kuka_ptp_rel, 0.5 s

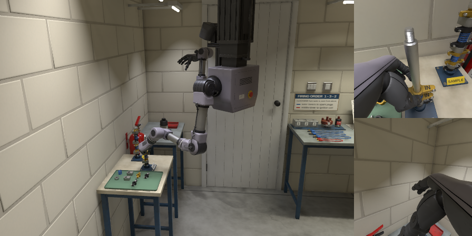R joints 61 -20 117 -5 -110 26, 579 -122 691, 45 50 -74, 89 -24 38, 96, tips 15 -12 123, 26 105 124, 5 106 125, -16 106 122, -40 102 103. L joints -5 9 101 -6 -59 68, 486 342 127, 30 -34 -89, -61 -79 10, 12, tips 15 -27 124, 22 -64 126, 5 -45 63, -12 -43 55, -28 -40 51. Torso joints 681. Base. Camera -1016 1383 912, 71 -64 -28, -67 -74 -2

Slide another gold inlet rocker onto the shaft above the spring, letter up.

L: PTP_REL {A1 -0.16, A2 0.27, A3 0.18, A4 0.21, A5 -0.03, A6 0.09}
L: GRIP(19.2)
L: SET_thumb({thumb_x -0.2, thumb_y 9.1, thumb_z 0.7})
L: SET_index({index_x 1.2, index_y -8.5, index_z 0.7})
L: SET_middle({middle_x 0.0, middle_y 0.5, middle_z 1.5})
L: SET_ring({ring_x -0.1, ring_y 0.5, ring_z 1.5})
L: SET_little({little_x 0.0, little_y 0.9, little_z 1.0})
